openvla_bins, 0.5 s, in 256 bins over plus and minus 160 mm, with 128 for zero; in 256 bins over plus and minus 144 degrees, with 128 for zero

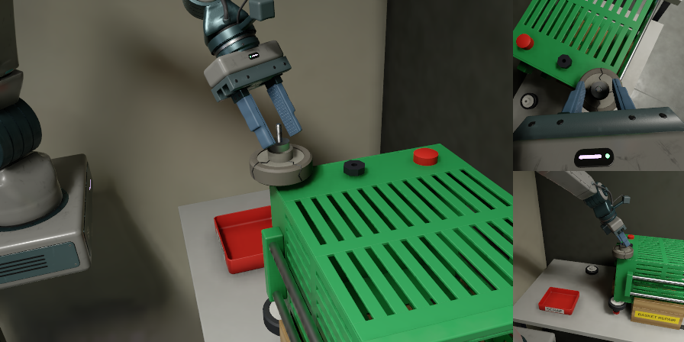R 32 -54 693, 45 89 1, -71 37 -59, 44. Base. Camera 691, -7 -88 -47

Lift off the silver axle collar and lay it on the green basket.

129 130 129 128 128 128 8 128 128 128
